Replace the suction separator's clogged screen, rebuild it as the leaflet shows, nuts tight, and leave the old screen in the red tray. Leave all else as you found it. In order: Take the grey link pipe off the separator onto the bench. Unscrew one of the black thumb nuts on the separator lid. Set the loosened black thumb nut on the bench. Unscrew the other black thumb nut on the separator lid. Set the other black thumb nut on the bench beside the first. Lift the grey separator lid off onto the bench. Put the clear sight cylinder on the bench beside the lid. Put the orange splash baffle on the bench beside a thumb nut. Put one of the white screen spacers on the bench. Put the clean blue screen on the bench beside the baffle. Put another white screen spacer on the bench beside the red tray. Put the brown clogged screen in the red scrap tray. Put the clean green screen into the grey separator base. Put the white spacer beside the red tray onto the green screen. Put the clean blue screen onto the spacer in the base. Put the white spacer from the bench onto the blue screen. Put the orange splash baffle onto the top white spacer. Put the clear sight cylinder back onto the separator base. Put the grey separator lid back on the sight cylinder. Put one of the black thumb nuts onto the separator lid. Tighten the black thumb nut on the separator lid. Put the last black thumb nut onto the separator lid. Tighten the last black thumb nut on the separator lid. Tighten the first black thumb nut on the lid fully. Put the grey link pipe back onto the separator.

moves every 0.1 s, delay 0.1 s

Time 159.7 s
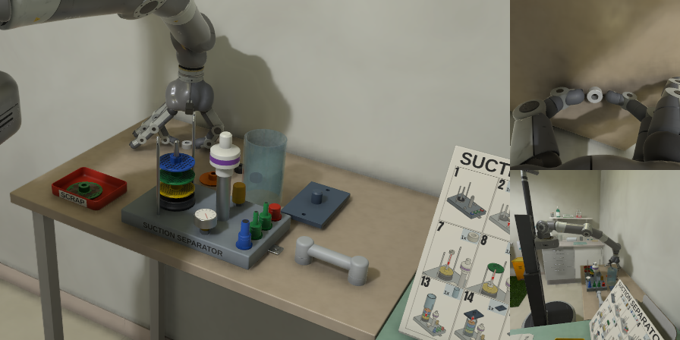C528 R472694640497600500400497497034t500471657i530622659m500528660r470623659e456576556

Rt500504500m500495500
Rt500503500m500495500
Rm500495500
Rt500503500m500495500
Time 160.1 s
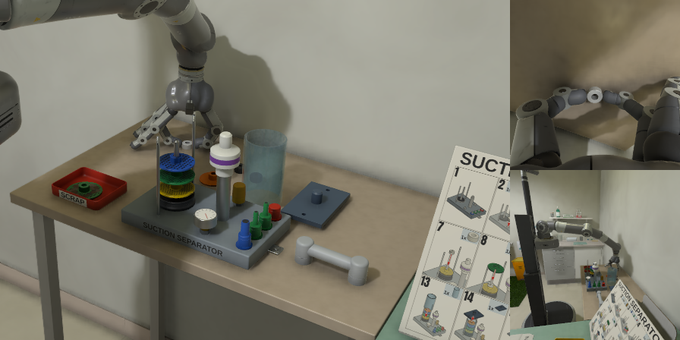C528 R472694640497600500400497497024t500474657i530621660m500522660r470622660e456576556

Rt500500501m500498500
Rt500499500i500502498m500498499r500501499
Ri500499500r500499501
Rt500501499i500499501m500497498r500498501
Rt500502500i500499501m500497499r500498501
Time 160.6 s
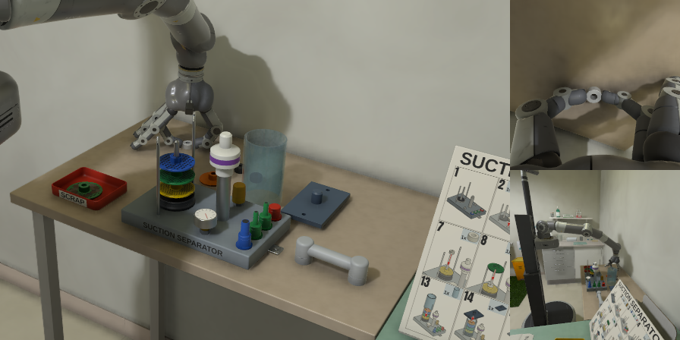C528 R472694640497600500400497497022t500474657i530619662m500519660r470620661e456576556

hold
Rr500495504
R500499500t500502500m500496499r500495504
R500494500t500503499i500497502m500494497r500492506
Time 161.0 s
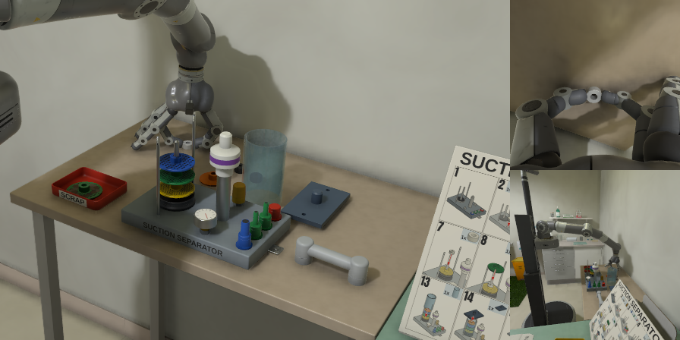C528 R472694640497600500400497497021t500475657i530619662m500519660r470617663e456576556

R500486499i500494505r500492505
R500473496t500504498i500493505m500494497r500492505e510478492
R500463491i500492506m500494498r500492505
R500456483i500493505r500492505
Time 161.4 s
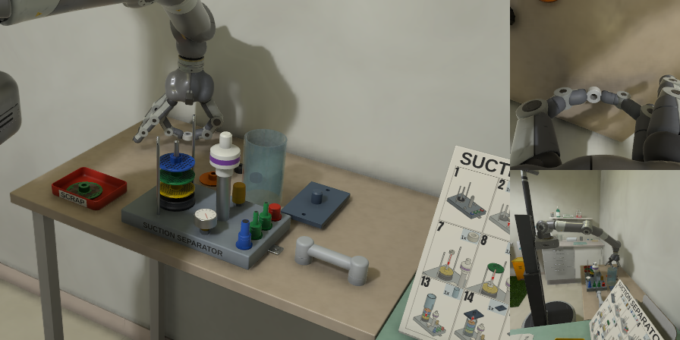C528 R472685639497600500400497497020t500475657i530612667m500518660r470608670e459570555

R499454475t500504499r500492505
R499457469i500499501r500493503
R499460464e514455467
R499464460e513458464
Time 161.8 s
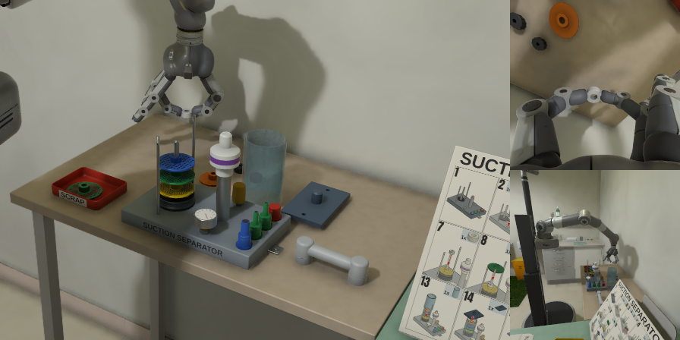C528 R472666628497600501400497497020t500476657i530608671m500519660r470598675e466549544

R499466458r500497501e509460463
R499469456e506462462
R499471454e503464462
R499474452e501466461
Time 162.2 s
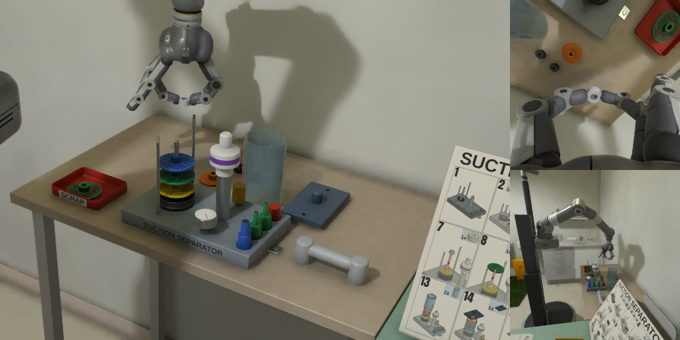C528 R473651609497600501400497497020t500476657i530607671m500519660r470595676e470531528

R499477451e498468460
R499481450e496471460
R499484450e494474460
R499490449e493477461
